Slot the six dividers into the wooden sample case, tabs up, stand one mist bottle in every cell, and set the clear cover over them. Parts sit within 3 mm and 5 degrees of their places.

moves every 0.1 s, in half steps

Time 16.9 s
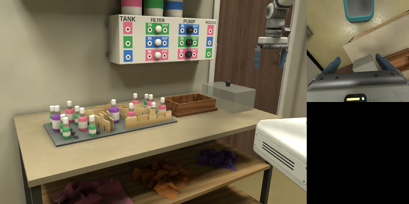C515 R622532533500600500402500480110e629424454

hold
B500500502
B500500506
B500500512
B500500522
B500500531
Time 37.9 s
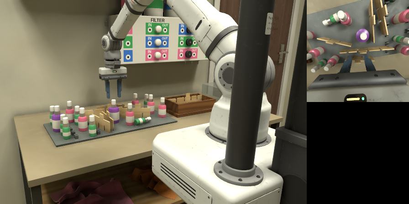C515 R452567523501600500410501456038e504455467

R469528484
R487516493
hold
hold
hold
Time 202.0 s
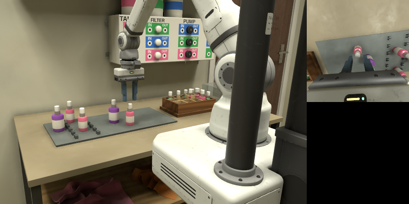C515 R473563501500600500414500449032e516438453

R500516500
R502534500
R502540500
R502530500500500502500
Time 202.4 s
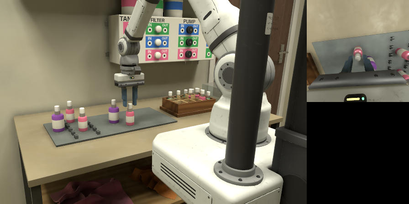C515 R473570501500600500414500449032e514440455

R502516500
hold
hold
R498498498500500500468
hold
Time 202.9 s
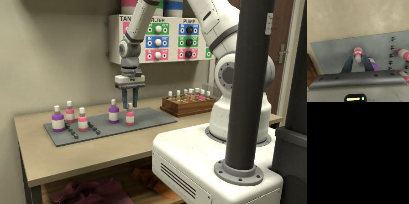C515 R474571501500600500414500449032e514441456

hold
hold
hold
hold
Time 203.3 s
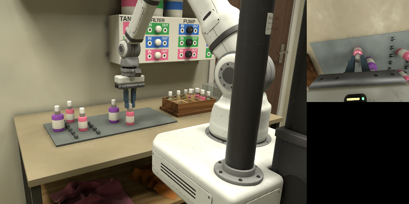C515 R473571501500600500414500449017e514441456

hold
hold
R502478500
R504454502
R515432511
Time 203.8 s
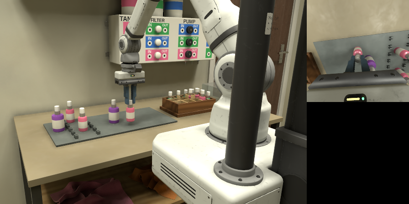C515 R474565501499600500414500449017e516439454

R530426522
R551432539
R570442552
R582460561
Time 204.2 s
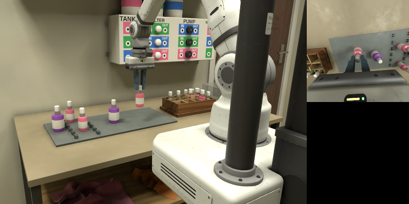C515 R485552510499600500414499449017e525434451

R586472564
R589480566
R589480566
R589480566
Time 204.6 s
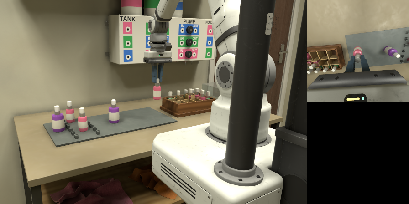C515 R503548523499600500414499449017e533433455

R589482566500500498500
R589482566
R589482566
R589480566
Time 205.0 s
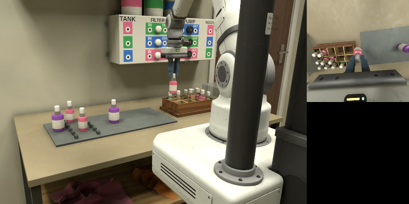C515 R521544537500600500414499449017e540435461

R589480566
R589484566
R589486566
R584496563
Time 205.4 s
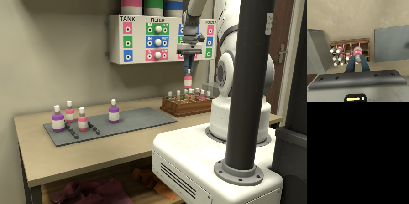C515 R539541551500600500414499449017e547439468

R574506557
R553516541
R532520524
R513514507
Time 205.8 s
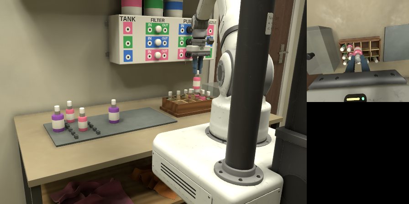C515 R549544558500600500414500449017e552444475

R504506502
R500500500
hold
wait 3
R500518500
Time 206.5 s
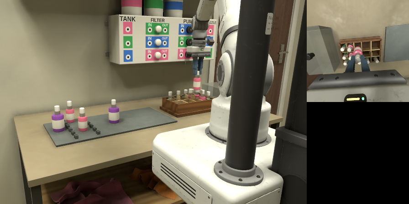C515 R549545558500600500414500449017e552445475

R500536500
R500546498
R500540498
R500532498
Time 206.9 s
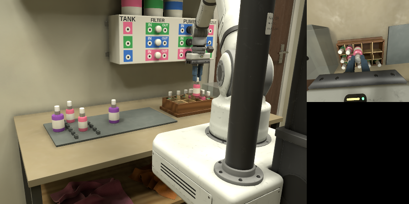C515 R549553558500600500414500449017e552447478

R500528500
R500526500
R500524500
R500522500
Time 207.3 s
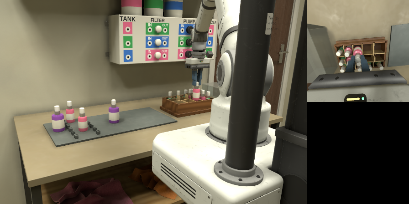C515 R549558558500600500414500449017e552449480

R500524500
R500528500
R500530500
R500530498
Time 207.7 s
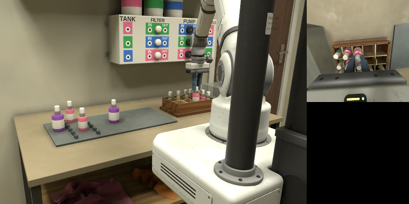C515 R549564558500600500414500449017e552452482

R502528500
R502524500
R500516500
R500508500
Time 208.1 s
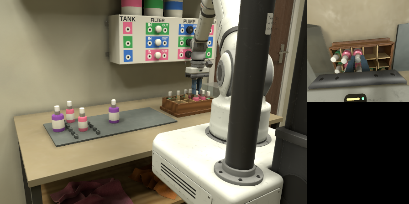C515 R549569558500600500414500449017e552454484

hold
hold
R500502500500500500510
R500502500500500500508
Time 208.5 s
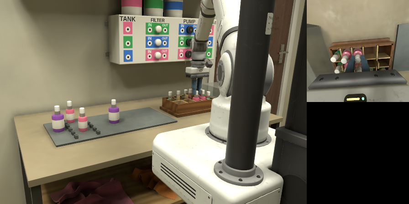C515 R549569558500600500414500449017e552454484

hold
hold
hold
hold
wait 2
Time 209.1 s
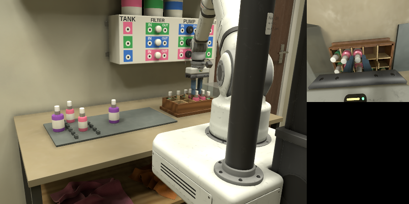C515 R549569558500600500414500449025e552454484

R500478500
R498454498500500500507
R485436491
R471434480
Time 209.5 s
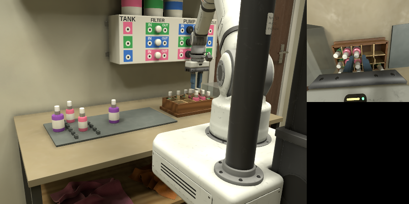C515 R547560557500600500414500449030e552450481

R444444466
R423460451
R410480442
R406494440
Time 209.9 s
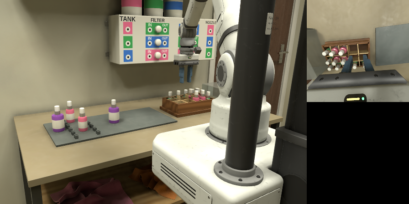C515 R532553547500600500414500449032e546443472

R406502440
R404504440
R404504440
R406504440
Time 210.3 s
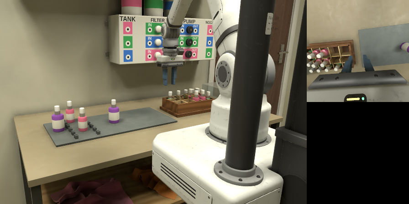C515 R512554535500600500414500449032e537439466

R406504440
R406504440
R404504440
R404504440
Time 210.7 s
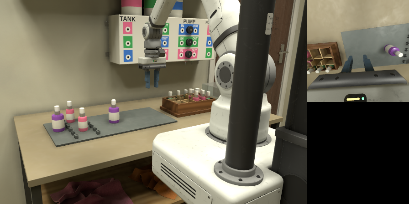C515 R493555522500600500414500449032e529437460

R404504440
R406502440
R406504440
R406504440
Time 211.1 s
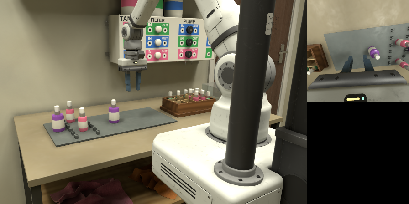C515 R473555510500600500414500449032e520438455

R406504440
R406504440
R406504442
R404504442
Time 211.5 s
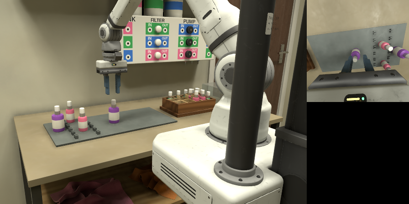C515 R454556498500600500414500449032e510440450

R404506440
R406508440
R414516446
R425524453
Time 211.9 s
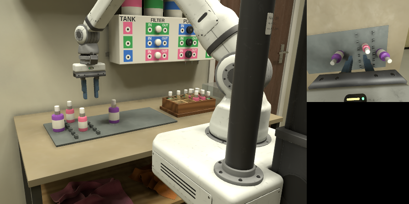C515 R436559486500600500414500449032e500444446

R448530467
R469528480
R487518493
hold
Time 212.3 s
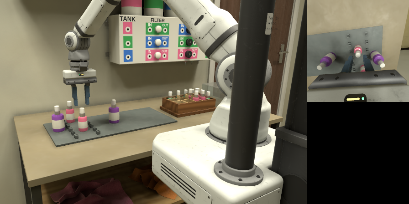C515 R430564482500600499414500449032e494448445

R500500500
hold
hold
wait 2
R502516498502500500500
